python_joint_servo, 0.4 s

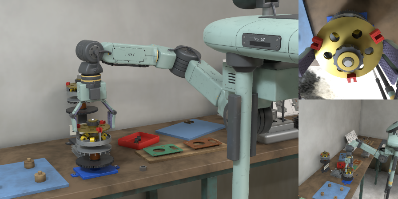R joints 10 109 -78 99 -69 98 104, 580 333 951, 0 0 -100, -20 -98 0, 107. Torso joints 585. Base. Camera -822 1003 1377, 83 -52 -21, -54 -84 -3
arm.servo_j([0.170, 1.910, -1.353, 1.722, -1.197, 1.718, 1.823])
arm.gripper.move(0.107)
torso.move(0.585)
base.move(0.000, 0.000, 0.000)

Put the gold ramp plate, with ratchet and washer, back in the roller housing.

arm.servo_j([0.171, 1.904, -1.361, 1.731, -1.204, 1.709, 1.825])
arm.gripper.move(0.098)
